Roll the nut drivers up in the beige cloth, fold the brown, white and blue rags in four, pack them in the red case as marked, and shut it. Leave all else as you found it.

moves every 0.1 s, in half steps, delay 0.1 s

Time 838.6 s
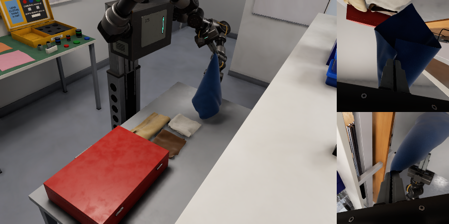C537 R568635555558581508419558510002e482546521 L569692570463514408593500462002e599650690

R497500502517528510500 L501496514506498498500
R497498500519530508500 L501496512
R497498500519530508500 L501496512504500499500
R496500498519530508500 L501496512504500499500
R494502499519530508500 L501496512506498498500
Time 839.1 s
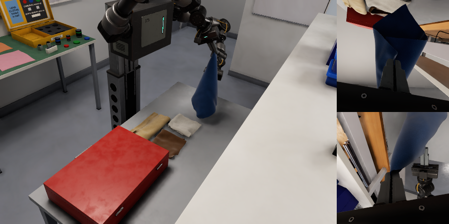C537 R568634556553584507421547539002e483546522 L569691574464518409593500463002e599647693

R496500501519530508500 L501496512
R497498502519528508500 L501496512503498498500
R497498502519528508500 L503496510505500496500
R496500501519530508500e502502499 L502496509506500498500
R496500501519530508500 L502494509506498498500
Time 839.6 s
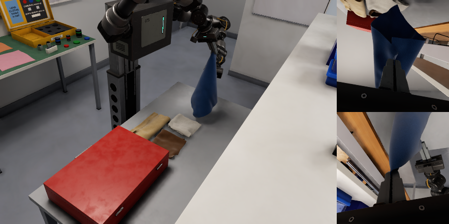C537 R567635556549587508431532565002e484547520 L570690577466523409593499464002e599644696

R496500501519530508500 L503496510504498499500
R496500501519530508500 L504494512504498499500
R497500502519530508500 L503494510504500499500
R497500502517530510500 L504494509505500496500
R497500500516530508500 L506496511508502497500
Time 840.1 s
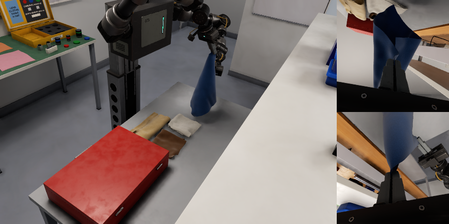C537 R566635556545589511450515585002e484548519 L571688579467527410594500465002e599641699

R497500500515530506500 L506496511508502497500
R497500502514532505500 L506494511508502497500
R497500502514532505500e502500503 L504494509508502497500
R498500501515532506500 L504494509508502497500
R498500501515532506500 L504494512506502498500
